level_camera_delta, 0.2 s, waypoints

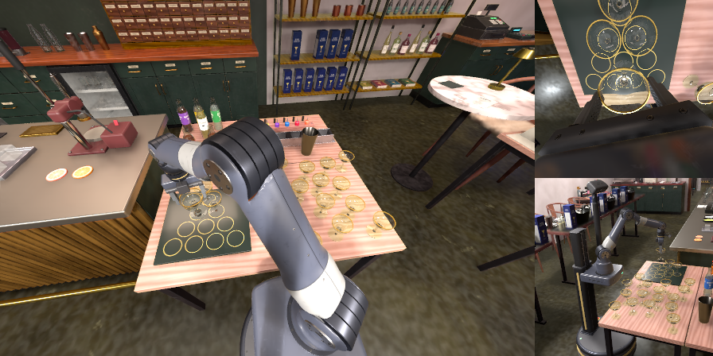R -274 541 393, 0 100 0, 93 1 36, 80. Base. Head -7 48. Camera 777, 0 74 67, 100 0 0

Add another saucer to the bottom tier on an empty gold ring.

R499524501500500500498 B500500500
